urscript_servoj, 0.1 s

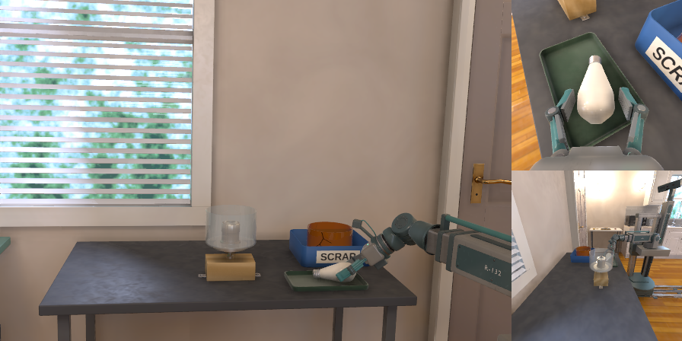R joints 70 92 25 25 39 -59 124, 379 -554 32, 69 -33 -64, -42 -91 0, 73. Torso joints 447. Base. Camera 873 1011 561, -14 -98 -15, -99 14 3
servoj([1.2281, 1.6117, 0.025, 0.025, 0.6877, -1.0319, 2.1652])
rq_move(61)
set_torso([0.447])
set_base([0.000, 0.000, 0.0000])

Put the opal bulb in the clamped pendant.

rq_move(125)
